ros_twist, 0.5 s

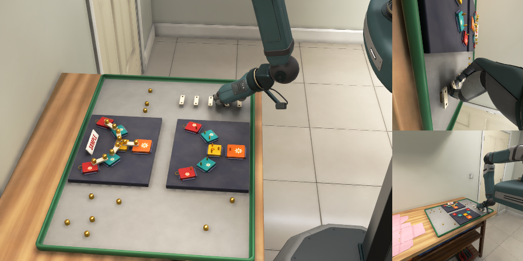R 467 -145 23, 26 -59 -76, 92 40 0, 5, tips 15 32 124, 16 60 125, 6 43 72. Base. Camera 429 1045 945, 8 -75 -66, -100 -10 -1

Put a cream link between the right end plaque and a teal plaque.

twist: {linear: {x: 0.000, y: 0.000, z: 0.033}, angular: {x: 0.00, y: 0.00, z: 0.00}}
gripper: {position: 0.006}
thumb: {thumb_x: 0.000, thumb_y: 0.000, thumb_z: 0.000}
index: {index_x: -0.001, index_y: 0.002, index_z: 0.000}
middle: {middle_x: 0.000, middle_y: 0.000, middle_z: 0.002}
cmd_vel: {linear: {x: 0.000, y: 0.000}, angular: {z: 0.000}}
